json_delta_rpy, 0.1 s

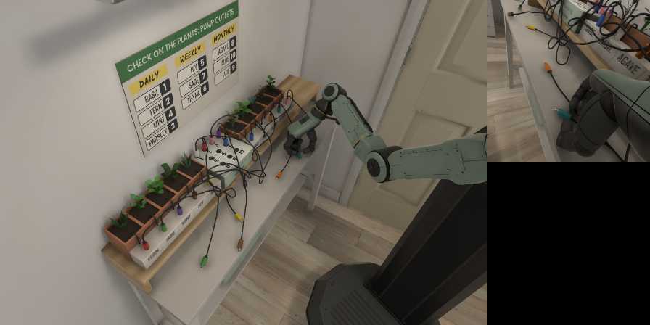R 45 -569 10, 9 19 -98, 90 -43 0, 13, tips 22 34 129, 23 79 131, 8 53 90, -13 49 80. Base. Camera 733 48 884, -39 -57 -72, -83 56 0

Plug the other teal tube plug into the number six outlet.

{"arm": {"position": {"x": 0.1, "y": -0.1, "z": -3.4}, "rotation": {"roll": 0.0, "pitch": 0.0, "yaw": -0.4}, "grip": 0.07, "thumb": {"thumb_x": 0.0, "thumb_y": 3.0, "thumb_z": 0.0}, "index": {"index_x": 1.0, "index_y": -3.0, "index_z": 0.0}}}
